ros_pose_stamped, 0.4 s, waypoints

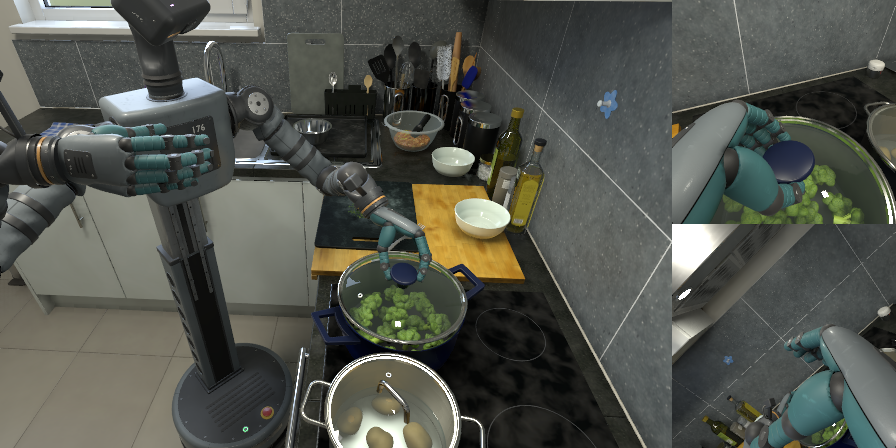R 393 -117 494, -8 99 -12, 99 9 10, 96, tips 15 -12 123, 21 106 124, 4 106 125, -13 107 122, -28 104 102. L 567 188 178, 46 -42 -78, -77 -62 -13, 37, tips 16 -20 124, 21 -79 126, 4 -66 125, -13 -73 121, -27 -82 109. Camera 918 -301 722, -60 54 -59, 67 75 0
right_pose: {position: {x: 0.3935, y: -0.1171, z: 0.4942}, orientation: {x: -0.478, y: -0.574, z: -0.477, w: 0.463}}
right_gripper: {position: 0.0960}
right_thumb: {thumb_x: 0.0149, thumb_y: -0.0120, thumb_z: 0.1231}
right_index: {index_x: 0.0211, index_y: 0.1056, index_z: 0.1242}
right_middle: {middle_x: 0.0039, middle_y: 0.1063, middle_z: 0.1253}
right_ring: {ring_x: -0.0125, ring_y: 0.1067, ring_z: 0.1216}
right_little: {little_x: -0.0281, little_y: 0.1043, little_z: 0.1022}
left_pose: {position: {x: 0.5669, y: 0.1884, z: 0.1778}, orientation: {x: 0.842, y: -0.427, z: 0.317, w: 0.086}}
left_gripper: {position: 0.0373}
left_thumb: {thumb_x: 0.0157, thumb_y: -0.0203, thumb_z: 0.1240}
left_index: {index_x: 0.0210, index_y: -0.0787, index_z: 0.1257}
left_middle: {middle_x: 0.0043, middle_y: -0.0665, middle_z: 0.1254}
left_ring: {ring_x: -0.0126, ring_y: -0.0732, ring_z: 0.1208}
left_little: {little_x: -0.0274, little_y: -0.0818, little_z: 0.1091}

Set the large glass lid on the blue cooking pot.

right_pose: {position: {x: 0.3932, y: -0.1172, z: 0.4943}, orientation: {x: -0.478, y: -0.574, z: -0.477, w: 0.463}}
left_pose: {position: {x: 0.5673, y: 0.1891, z: 0.1700}, orientation: {x: 0.842, y: -0.427, z: 0.319, w: 0.085}}
left_gripper: {position: 0.0228}
left_thumb: {thumb_x: 0.0171, thumb_y: -0.0326, thumb_z: 0.1219}
left_index: {index_x: 0.0211, index_y: -0.0694, index_z: 0.1242}
left_middle: {middle_x: 0.0044, middle_y: -0.0620, middle_z: 0.1235}
left_ring: {ring_x: -0.0127, ring_y: -0.0739, ring_z: 0.1208}
left_little: {little_x: -0.0274, little_y: -0.0816, little_z: 0.1091}
